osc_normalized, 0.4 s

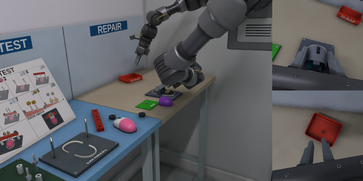R 711 -280 111, 41 10 -91, 23 -97 0, 20. L 494 -121 38, 81 -7 -58, -9 -100 0, 51. Base. Camera 5 1054 474, 45 -83 -33, -89 -46 -5

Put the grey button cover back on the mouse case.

[0.000, 0.000, 0.000, 0.000, 0.000, 0.000, 0.63, 0.000, 0.000, 0.019, 0.000, 0.000, 0.000, 0.32, 0.000, 0.000, 0.000]
